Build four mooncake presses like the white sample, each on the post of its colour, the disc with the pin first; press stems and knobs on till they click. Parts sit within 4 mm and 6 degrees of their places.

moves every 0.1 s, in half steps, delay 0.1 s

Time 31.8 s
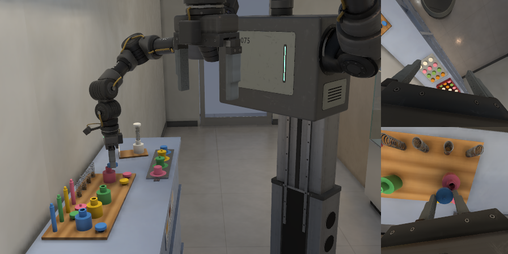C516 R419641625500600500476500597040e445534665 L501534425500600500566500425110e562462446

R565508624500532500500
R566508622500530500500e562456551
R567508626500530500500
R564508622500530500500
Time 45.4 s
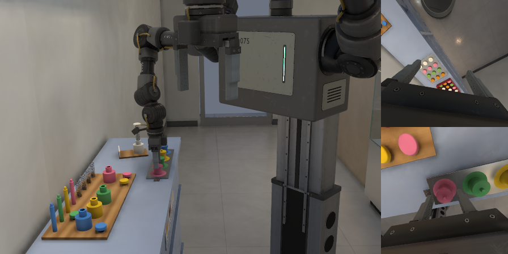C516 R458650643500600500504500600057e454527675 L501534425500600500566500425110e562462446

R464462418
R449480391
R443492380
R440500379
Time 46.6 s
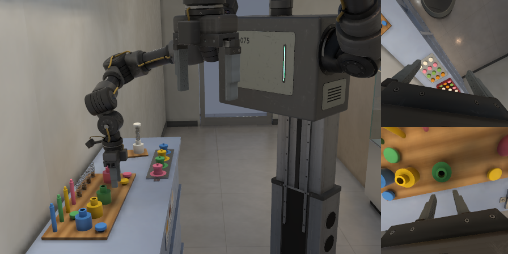C516 R426642576501600500504500600040e429551635 L501534425500600500566500425110e562462446

R443498380e470486374
R445498382e480490375
R445498382e491496377
R451500399
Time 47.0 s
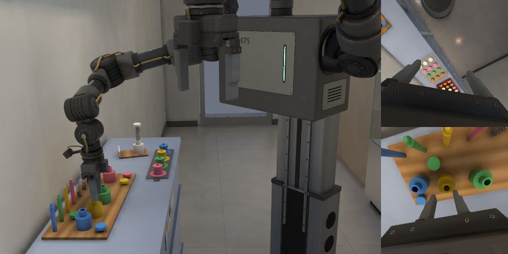C516 R415642551501600500504500600040e423549609 L501534425500600500566500425110e562462446

R463500424
R480500460
R495500487
hold
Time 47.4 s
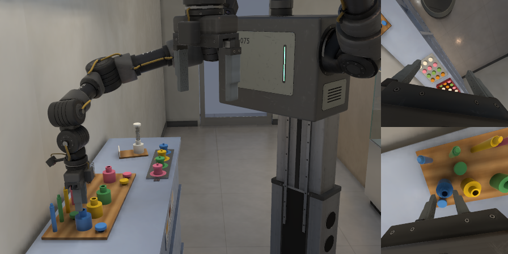C516 R408642537501600500504500600040e423549591 L501534425500600500566500425110e562462446

hold
hold
R500500500
R500502500
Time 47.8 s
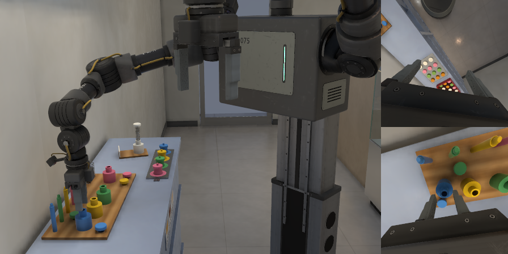C516 R408642538500600500504500600040e423549591 L501534425500600500566500425110e562462446

R500514500
R500528502
R500526502
R500514502
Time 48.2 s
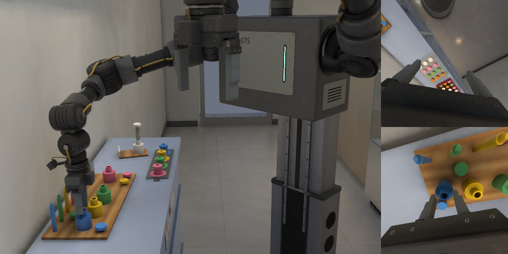C516 R408646538500600500504500600040e424551590 L501534425500600500566500425110e562462446

R500510500
R500514500
R500510500
R500504502
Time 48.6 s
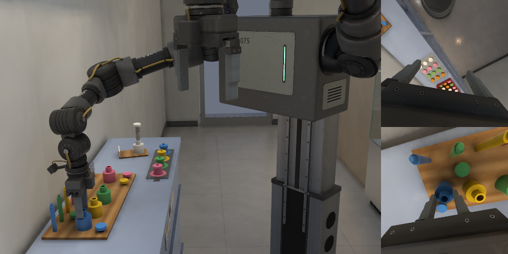C516 R408648538500600500504500600040e424552590 L501534425500600500566500425110e562462446

hold
R500500500500500500480
hold
hold
hold
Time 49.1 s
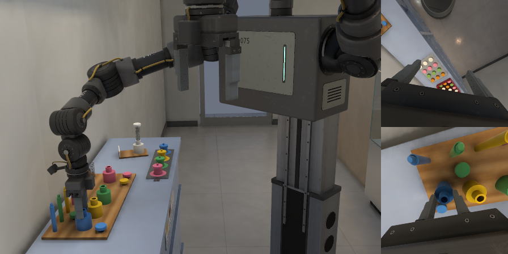C516 R408649538500600500504500600039e425553589 L501534425500600500566500425110e562462446

hold
hold
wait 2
R500480500500500500504
R501456506
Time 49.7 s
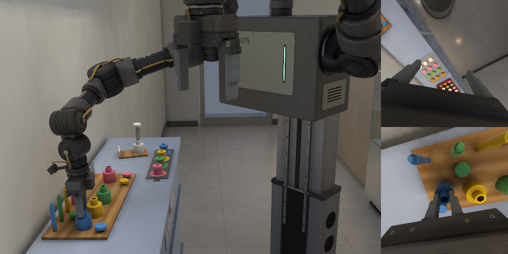C516 R408648538500600500504500600023e425553589 L501534425500600500566500425110e562462446

R508426527e483448541
R517410555e479422567
R528430592500500500500e484426596
R539466618
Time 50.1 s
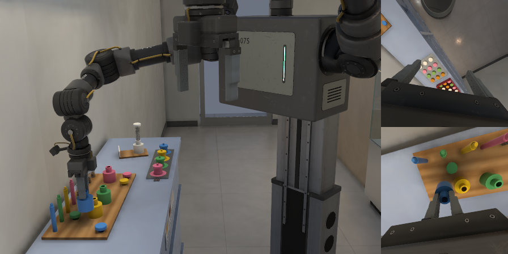C516 R410633545499600500504500600023e421543598 L501534425500600500566500425110e562462446

R544492631
R543498636
R543502636
R543500636
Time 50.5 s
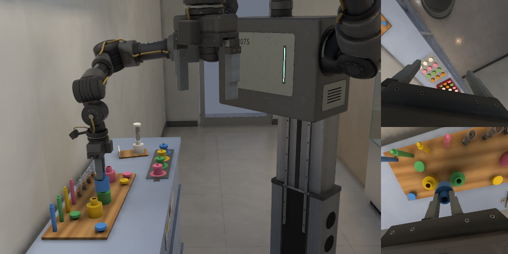C516 R419631572499600499504501600023e423537624 L501534425500600500566500425110e562463446

R545502635
R544502633
R545504635
R541504636
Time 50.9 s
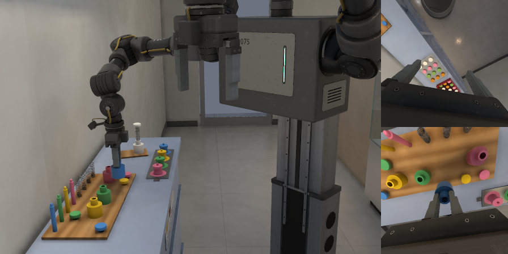C516 R428631600500600500504500600023e434535651 L501534425500600500566500425110e562463446

R543504636
R543504636
R542504634
R542504634
